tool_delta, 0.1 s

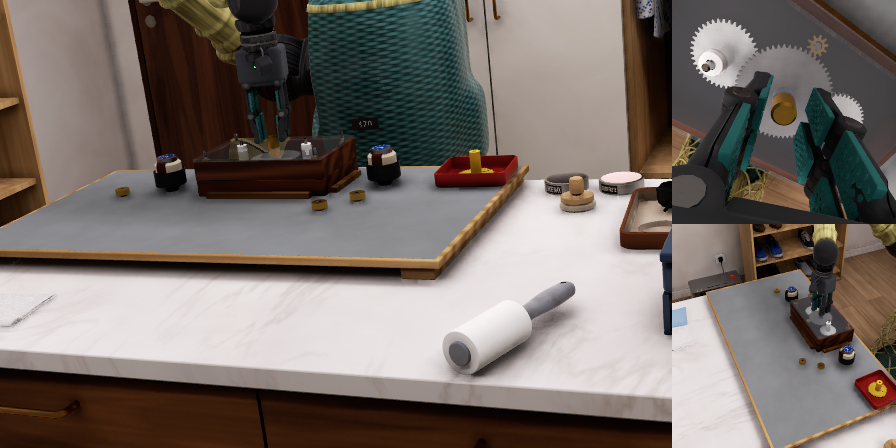R -167 409 1945, 0 100 -1, -99 0 15, 30. Camera 540, -4 29 96, 99 13 0

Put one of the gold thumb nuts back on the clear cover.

R495507480500500469508
